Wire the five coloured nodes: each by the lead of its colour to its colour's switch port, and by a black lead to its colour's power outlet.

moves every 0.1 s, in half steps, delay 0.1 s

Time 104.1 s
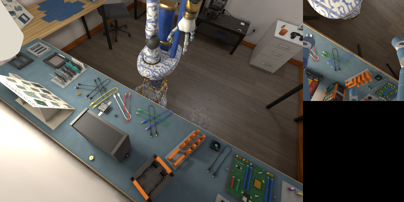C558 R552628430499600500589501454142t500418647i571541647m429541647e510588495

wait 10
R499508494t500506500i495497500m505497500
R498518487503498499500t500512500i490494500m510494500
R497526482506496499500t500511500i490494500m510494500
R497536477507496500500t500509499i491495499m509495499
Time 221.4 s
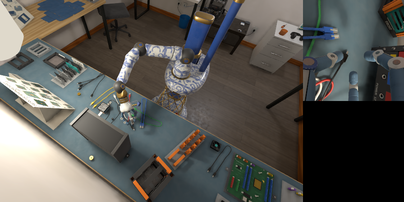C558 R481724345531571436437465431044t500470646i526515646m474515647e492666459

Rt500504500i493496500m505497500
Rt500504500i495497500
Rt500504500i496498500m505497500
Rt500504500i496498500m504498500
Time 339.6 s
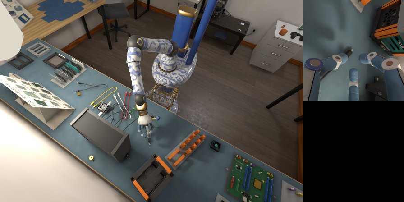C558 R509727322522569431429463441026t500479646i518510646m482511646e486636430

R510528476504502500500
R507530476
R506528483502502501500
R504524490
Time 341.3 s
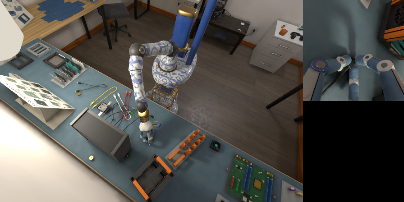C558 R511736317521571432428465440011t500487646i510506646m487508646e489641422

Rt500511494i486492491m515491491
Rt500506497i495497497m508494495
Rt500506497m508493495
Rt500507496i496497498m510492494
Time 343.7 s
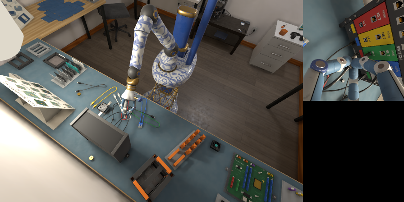C558 R468696350475567431407463498004t500488645i503502642m489506645e506602451

R411518500499538502500
R423528481499528502500t499511494
R440536468501518503500
R455536463501512503500
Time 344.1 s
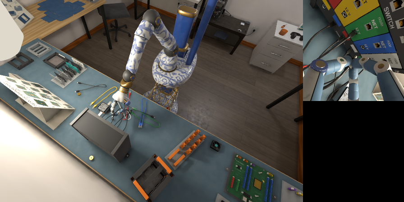C558 R452701347461567437409463518004t500488645i503502642m489506645e507607440

R469530462
R480524471
R486518480t499511494i498498499m511487491
Rt499508496i504501502m507490494
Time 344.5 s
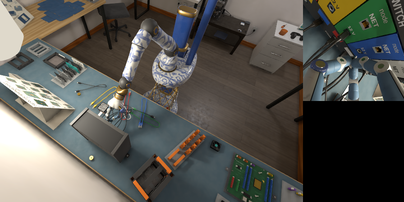C558 R446706341459566438409463520004t500488645i503502642m489506645e505612433

R500502496t499508496
Rt499508496
Rt499506497i503502501m506493496
R498500499t500504498i498500499m505495497
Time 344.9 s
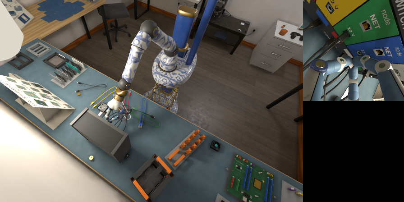C558 R446707341459566438410462520007t500488645i507503644m488506645e505613432

R495502492507498497500
R489502487510494495500
hold
R497498498503498499500i502501501m504494497
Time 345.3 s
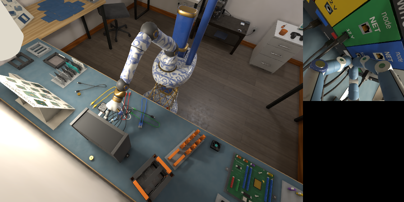C558 R445707339462570440408464516006t500487645i505503643m488507645e505614430

R500498500
Ri499500500m504495497
hold
hold
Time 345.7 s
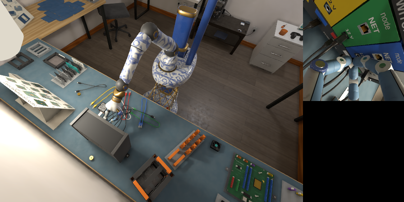C558 R445707339462570440408464516006t500487645i506503644m488507645e505614430

Ri501501500m504494497
R499500502
Rt500506497i498499498m506494496
Rt500504498i499499499m505495497
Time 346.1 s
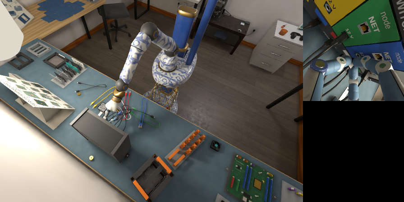C558 R445707339462570440408464516006t500487645i506504643m488507645e505614430

hold
hold
R499498497501500498500
R498500496502498497500
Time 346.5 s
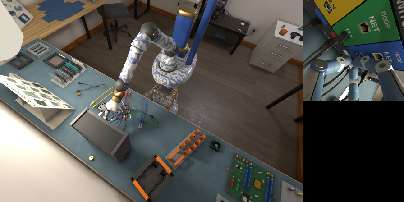C558 R445707339462571440408464516006t500487645i505503643m488507645e505614430

R498500496
R496500495
R497500493i502501501m504495498
R495500492t499506497i500499500m505494497
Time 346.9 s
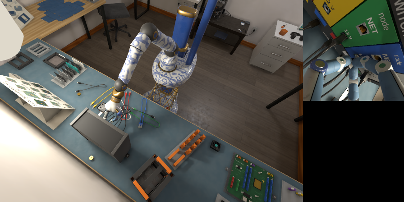C558 R444707338463571440408465515006t500487645i505503643m488506645e504615429

R495502492499500502500t499507497i498498499m507494496
R495502492495500504500t499508496i494497497m509493495
R494502491492500505500t499509495i494497496m510493494
R493502493492500505500t499510494i493496495m512492493
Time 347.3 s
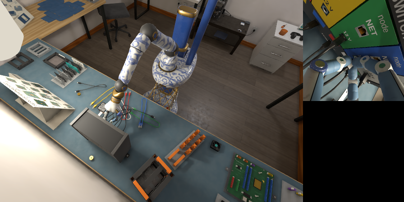C558 R444707337462569439408463515005t500487645i505502642m487505645e503616430

R494504491t499511495i493496496m513493493
R494504491t499511495
Rt499511495
hold
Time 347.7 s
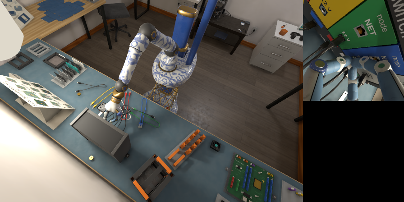C558 R443707337461568437409463516004t500487645i504501642m487505645e502616430

hold
R494504491496502502500
R494502491492502505500
R493502489492500505500
R492502490492500505500t499512494i496497497m513494493
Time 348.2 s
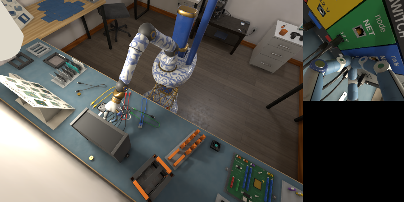C558 R443707336460565436409462518004t500487645i503501641m488505645e502616431

R494502491493500503500
hold
Rt499511494i498498498
Rt499511495i498498499m512492494
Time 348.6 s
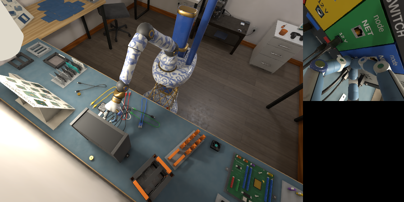C558 R443707336459563434410461519003t500488645i502501641m488506645e499617432

Rt499508496m509494495
R498502496t500503499i499499500m503498499
R500500500t500499500i501500500m499500500
R501500503t500499500i501501500m499500500
R501500506499500502500t500498500i502501500m499501500
R506506513495500504500t500498499i503502500m498501499
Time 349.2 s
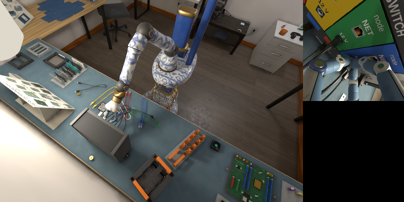C558 R443706336459562433410461519006t500486645i503501641m487507645e499616433

R509508520491500506500
R510512522489500507500t500499500m499500500
R510512518487500506500m500499500
R506508509491500504500
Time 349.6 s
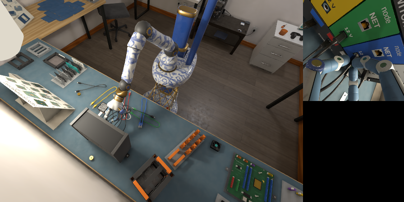C558 R445708340456556430412458521011t500484645i506503641m485508644e495617438

Rt500501500
Rt500500501i503501501m500501500
Rt500499502i507504506m499502502
Rt500502501i505503505m501501502
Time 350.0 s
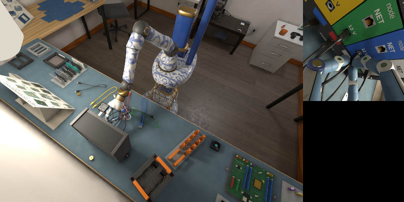C558 R445709341456553428412458523011t500484645i507503642m486507644e494618439

Rt500504501i502502504
Rt500505500i497499501m503498500
Rt500501500m504498500
Rt500499500i495497500m504498500
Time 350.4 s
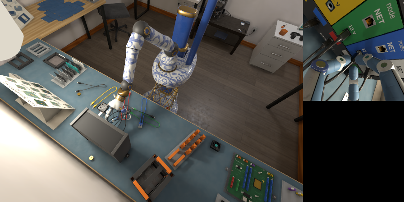C558 R446709341456554428412458523011t500487647i510506647m487508646e494618439

Ri495497500m504498500
Ri500500499m504498500
Ri501501499m504497500
Rt500502499i497498498m501499499
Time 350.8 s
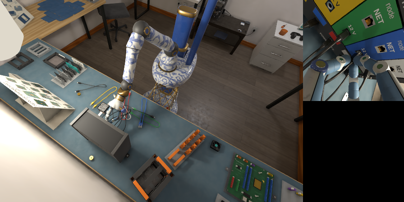C558 R445709341456553428412458523007t500485647i508504647m491506647e494618439

Rt500507497i490495496m506496496
hold
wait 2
R500498500
R498494499
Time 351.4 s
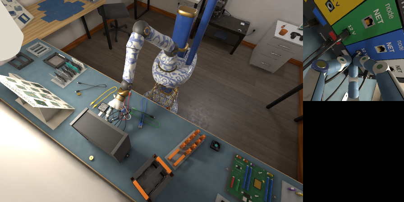C558 R445709341456553428412458523004t500487646i506504647m491505646e494618439

R498494496
R495498492i493496496
R495500490
R493502489
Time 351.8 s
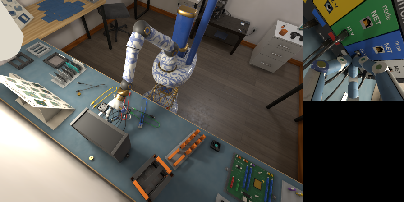C558 R445708340456554428412458522003t500487646i504503646m491504646e494617439

R491502488
R489502487m507498497
R489502484
R487504483
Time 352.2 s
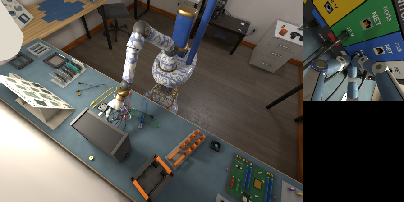C558 R445708340456554428412458522003t500486647i504502645m490503646e494618438

R487504483
hold
hold
R493502493
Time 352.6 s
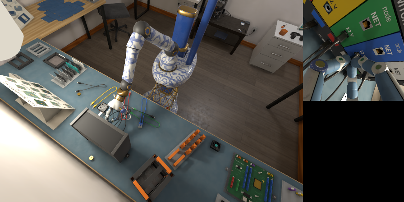C558 R445708340456554428412458522004t500485647i502501644m489503646e494618438

R501502503t500509497m509496496
R504502509t500510496m510494495
R505502510i496497497m510492493
R504500509t500510495i493495495m510489492
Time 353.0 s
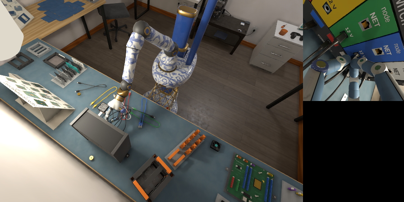C558 R445708340456553428412458523002t500486647i501502644m491507647e494617439

Ri492494495m510488492
R501500503t500508496i495498497m505490495
Rt500505498i498500500m505497498
Rt500499500i503503503m500500501
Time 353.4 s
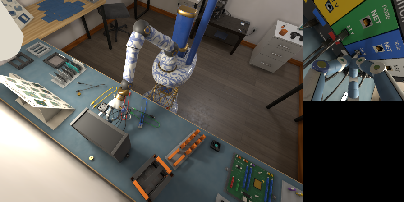C558 R446708341456554428412458523000t500487647i501499644m492505646e495617439

R498498496t500503498i500501500m504498498
R497496493t500506497i497500498m506495496
R497496493i496499498m507495496
R494498491m507495496
R492500490
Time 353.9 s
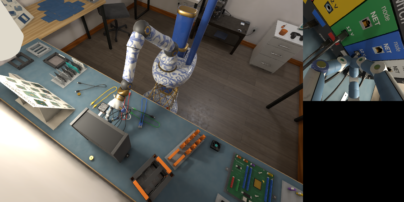C558 R446707341456554428412458522000t500488646i502499644m492506647e495617439

R491500488
R491502485
R487502483t500505498m508496496
R485504482
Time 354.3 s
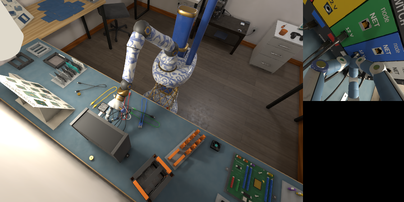C558 R445707340456554428412458522001t500487646i501498643m491506647e495618438

R485504482
hold
hold
Rt500506498m505494497
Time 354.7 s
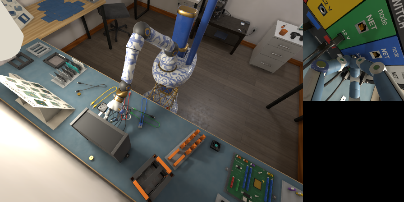C558 R444707338456554428412458523000t500487646i501499644m493507646e494618437

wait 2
R497502498t500503499i504504501m501496499
R498500499t500499500i507505502m498499500
R498498499t500501500i507506502
R498496499m498498500
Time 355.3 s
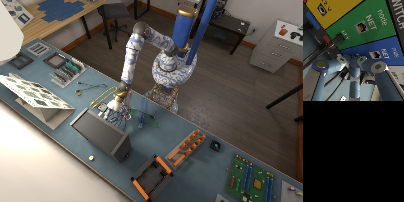C558 R444707338456554428412458523004t500486647i506501645m493507646e495618437

R498496499
R498496499
hold
R500498500t500502499
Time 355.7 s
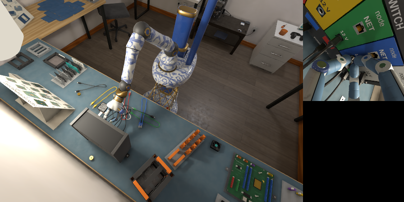C558 R444706337456554428412458523007t500487647i509505646m491506646e495618437

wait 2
R501500503t500498499i503502500m497502500
R501500506t500497499
R504502509t500491499i508504500m492504500
R508506514t500492500i507504501
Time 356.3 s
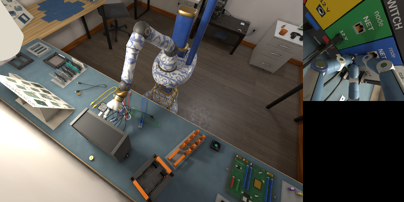C558 R444706338456554428412458523012t500485646i511506646m489507646e495617438

R511514516t500496501i505503501
R510518518t500500501
R504514512
Rt500501500
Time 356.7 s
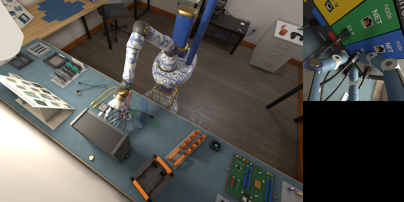C558 R446709342456554428412458523024t500479647i517510647m483510646e494618439

hold
hold
R503498495
R505498491502500501500t500503500i498499500m501499500
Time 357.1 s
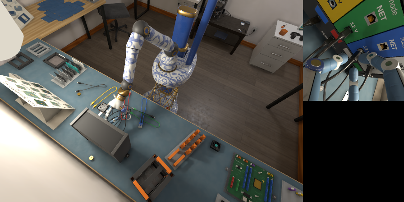C558 R446710342456554428412458523024t500480647i517510647m483510646e494618439

Rt500505500i496498500m503498500
R501500498t500505500i496497500
Rt500505500i496497500m504498500
Rt500505500i495497500m504498500
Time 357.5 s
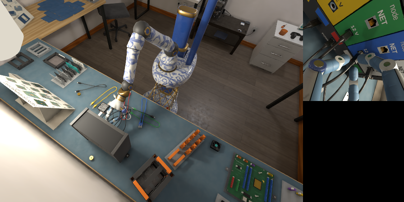C558 R446709341455554429412457522016t500485647i514508647m485509646e495618438

Rt500505500i495498500m504498500
Rt500505500i495498500m504498500
Rt500505500i499500499m504498500
Rt500501500i498499499m500499500
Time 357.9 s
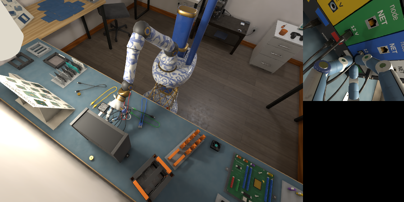C558 R446709341455554428412457522007t500491647i510506648m489507647e495617438

Rt500507496i489494494m508495495
Rt500508495i488493494m509494494
R498498499t500507497i490494495m508495496
R497496501
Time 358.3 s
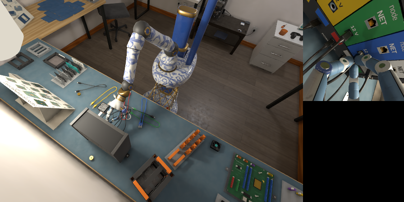C558 R446709341455554428412457522005t500492647i509505647m490506646e495617438

R497494501t500507496i489494494m509494495
R497494498t500508496i489494494m510494495
Rt500509495i489494493m511493493
R498498499t500510495i488494493m512493493
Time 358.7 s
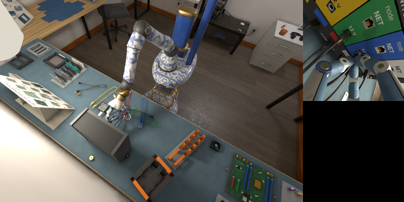C558 R446708341455554429412457522003t500491647i507503646m490506646e495617438

Rt500511494i487493492m513492492
Rt500512494i486493492m514491492
Ri485492491m515491491
R498500496t500513493i484491490m515490490
R495500492t500514492i483491488m516490489
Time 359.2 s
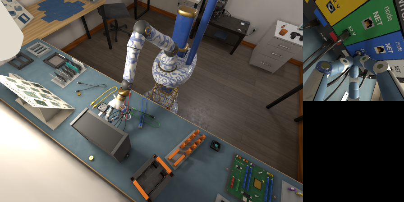C558 R446708341455554428412457522002t500492647i506503646m491506646e495617438

R495502490t500515491m518489488
R493502489t500512494i486493491m515491491
R491502488t500508496i491496495m509495495
R492502486t500506497i494497496m507496496
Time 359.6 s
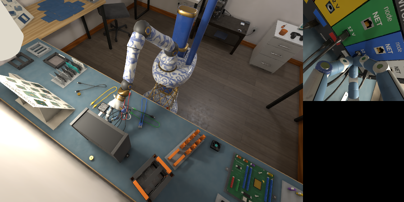C558 R446708340456554429412457522002t500492647i506503646m490505646e495617438

hold
hold
hold
R491500492
